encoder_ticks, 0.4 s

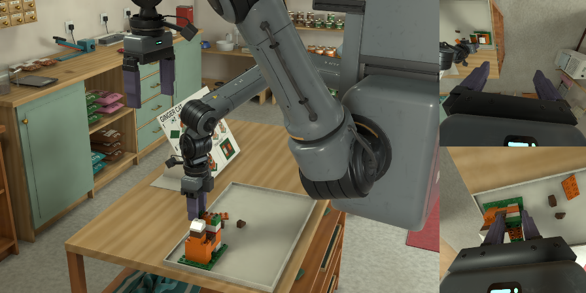R joints 98 7 -117 81 -65 12 -24, 513 -30 114, -1 0 -100, 15 -99 0, 38. L joints 161 23 -138 96 -81 60 139, 440 230 533, 0 0 -100, 0 100 0, 94. Torso joints 777. Base. Camera -202 997 831, 49 -78 -38, -85 -53 0
3159,2125,713,2966,1307,2184,1777,38,3884,2312,479,3141,1127,2732,3629,94,777,0,0,2048

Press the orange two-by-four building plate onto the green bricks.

3178,2139,724,2988,1298,2189,1776,38,3884,2313,480,3141,1128,2732,3629,94,777,0,0,2048
